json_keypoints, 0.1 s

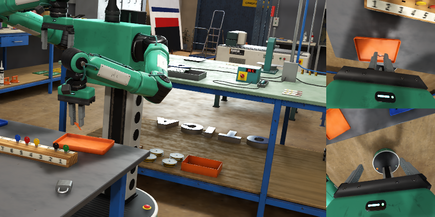R 501 29 292, 0 0 -100, 0 -100 0, 110. L 722 291 95, -14 -1 -99, 11 -99 0, 19. Camera 1867 1080 499, -89 -38 -24, -41 91 9
{"right": {"points": [500.8, 28.8, 411.7, 500.6, 93.6, 291.6, 500.6, -36.4, 291.8]}, "left": {"points": [738.5, 292.1, 213.5, 723.7, 271.3, 94.7, 719.4, 309.7, 94.8]}}

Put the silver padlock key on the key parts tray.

{"right": {"points": [500.7, 28.7, 411.3, 500.6, 93.6, 291.3, 500.6, -36.4, 291.4]}, "left": {"points": [745.7, 297.9, 190.9, 709.6, 283.2, 77.0, 707.3, 303.5, 76.9]}}
